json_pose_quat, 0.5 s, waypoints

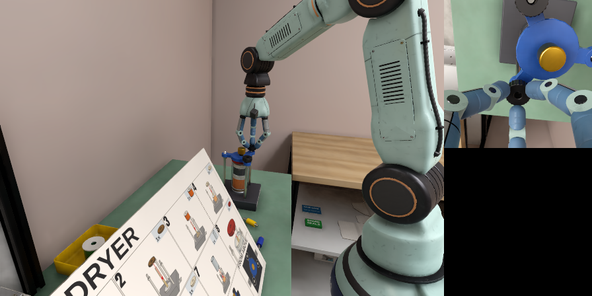R 311 -233 182, 0 0 -100, 93 -37 0, 21, tips 0 -18 147, 16 8 146, -17 9 148. Base. Camera 203 543 448, 24 -91 -35, -96 -27 3
{"arm": {"position": [0.311, -0.233, 0.182], "rotation": [0.002, -0.829, -0.560, 0.002], "gripper": 0.021, "thumb": [0.000, -0.018, 0.147], "index": [0.016, 0.008, 0.146], "middle": [-0.017, 0.009, 0.148]}, "base": [0.000, 0.000, 0.000]}

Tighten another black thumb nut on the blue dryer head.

{"arm": {"position": [0.311, -0.233, 0.179], "rotation": [0.002, -1.000, 0.006, 0.001], "gripper": 0.020, "index": [0.015, 0.011, 0.146], "middle": [-0.016, 0.008, 0.147]}}
